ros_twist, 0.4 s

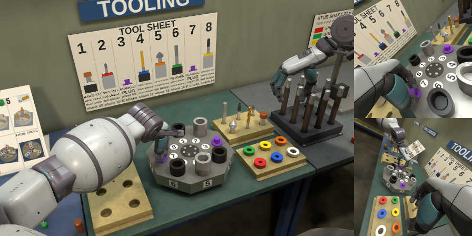R 719 -335 246, 1 0 -100, 55 84 1, 45, tips 22 25 153, 34 91 155, 9 91 154. L 795 108 89, 2 0 -100, -90 43 -2, 10, tips 21 -41 152, 34 -72 153, 8 -72 153. Base. Camera 64 318 766, 77 -29 -57, -37 -93 -4

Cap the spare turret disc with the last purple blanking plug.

right_twist: {linear: {x: 0.000, y: 0.000, z: 0.000}, angular: {x: 0.00, y: 0.00, z: 0.00}}
right_gripper: {position: 0.046}
right_thumb: {thumb_x: 0.000, thumb_y: 0.000, thumb_z: 0.000}
right_index: {index_x: 0.000, index_y: 0.000, index_z: 0.000}
right_middle: {middle_x: 0.000, middle_y: 0.000, middle_z: 0.000}
left_twist: {linear: {x: -0.002, y: -0.001, z: 0.012}, angular: {x: 0.00, y: 0.00, z: 0.00}}
left_gripper: {position: 0.000}
left_thumb: {thumb_x: 0.000, thumb_y: 0.000, thumb_z: 0.000}
left_index: {index_x: 0.000, index_y: 0.000, index_z: 0.000}
left_middle: {middle_x: 0.000, middle_y: 0.000, middle_z: 0.000}
cmd_vel: {linear: {x: 0.000, y: 0.000}, angular: {z: 0.000}}
